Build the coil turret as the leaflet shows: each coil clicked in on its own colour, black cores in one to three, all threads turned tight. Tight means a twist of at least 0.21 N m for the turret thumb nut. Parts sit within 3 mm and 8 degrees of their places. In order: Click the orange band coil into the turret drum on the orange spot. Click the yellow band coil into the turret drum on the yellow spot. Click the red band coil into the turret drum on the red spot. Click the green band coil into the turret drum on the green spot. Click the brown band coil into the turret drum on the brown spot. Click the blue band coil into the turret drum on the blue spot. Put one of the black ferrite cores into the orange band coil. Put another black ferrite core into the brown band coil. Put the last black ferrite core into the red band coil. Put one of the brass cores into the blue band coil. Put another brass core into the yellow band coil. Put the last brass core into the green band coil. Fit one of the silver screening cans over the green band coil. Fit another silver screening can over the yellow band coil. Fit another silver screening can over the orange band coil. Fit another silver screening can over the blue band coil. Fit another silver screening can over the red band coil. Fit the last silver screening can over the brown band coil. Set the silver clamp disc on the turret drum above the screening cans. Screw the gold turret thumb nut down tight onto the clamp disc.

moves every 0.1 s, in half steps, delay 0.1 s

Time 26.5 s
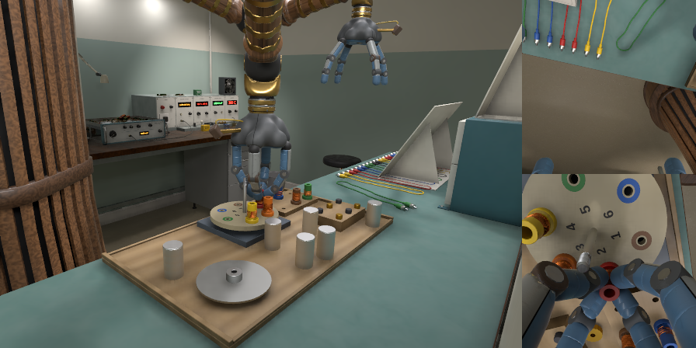C515 R502563441500600500524500597012t500486678i515500678m500517679r484500678e490437354 L576499538500600500531500405195t500610679i610500679m500390679r390500679e488447591

R496510498
R496500498e502498503
R496498498e504496505
hold
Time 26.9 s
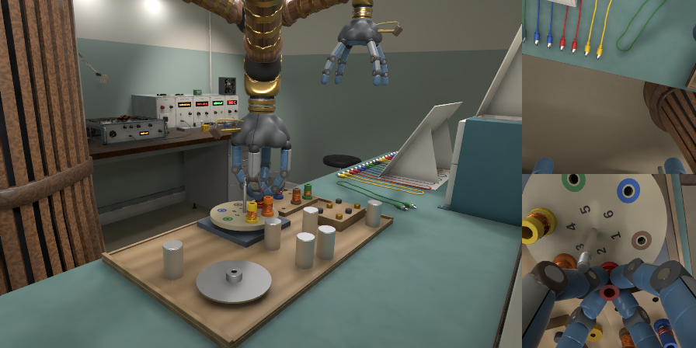C515 R502563441500600500524500597012t500485678i516500678m500517679r483501678e490437354 L577499538500600500531500405195t500610679i610500679m500390679r390500679e488447591

hold
hold
R496498498t500512494i484500491m500482490r516500491
Rt500504498i495500497m500494497r506500497
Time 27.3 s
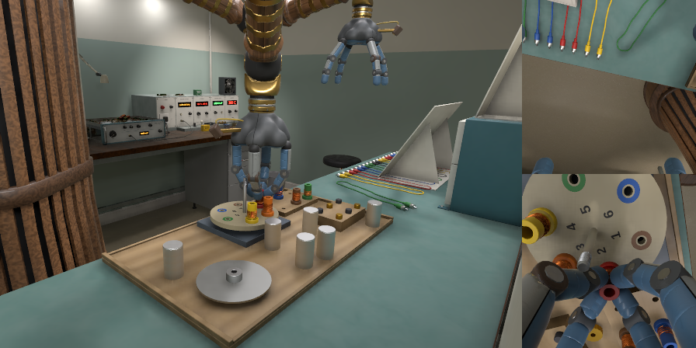C515 R502563441500600500524500597013t500485679i516500678m500518679r483501678e490436354 L577499538500600500531500405195t500610679i610500679m500390679r390500679e488447591

R496494498t500499500i501500500m500501500r499500500
R497486500i501500500m500501500
R501476502500502500500t500498499i502500499m500501499r499500499
R505466506500506500500t500498499i502500499m500502499r499500499
R515468516500516500500t500494499i506500500m500505500r495500500
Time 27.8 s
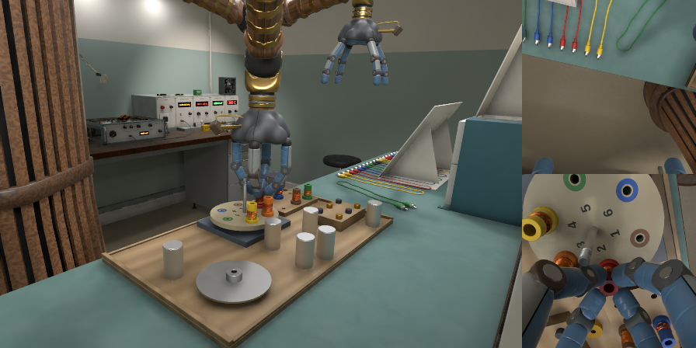C515 R502560441500600500524500597017t500483679i518500678m500519679r481501678e490435354 L577499538500600500531500405195t500610679i610500679m500390679r390500679e488447591

R525472526500526500500t500488500i512500501m500511500r488500501
R533482533500530500500t500488500i511500501e514504527
R535490539500532500500
R535496539500534500500
